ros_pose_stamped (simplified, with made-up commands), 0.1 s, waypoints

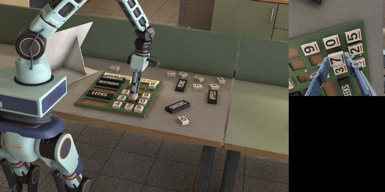R 310 -327 63, -8 11 -99, -100 -1 8, 43. Base. Camera -1235 -748 850, 87 21 -45, 26 -96 6
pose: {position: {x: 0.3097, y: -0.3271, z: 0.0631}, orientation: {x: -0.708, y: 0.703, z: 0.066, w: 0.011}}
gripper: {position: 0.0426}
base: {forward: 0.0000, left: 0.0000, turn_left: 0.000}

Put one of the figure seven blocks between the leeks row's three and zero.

pose: {position: {x: 0.3101, y: -0.3275, z: 0.0484}, orientation: {x: -0.708, y: 0.703, z: 0.067, w: 0.014}}
gripper: {position: 0.0336}
base: {forward: 0.0005, left: 0.0000, turn_left: -0.001}
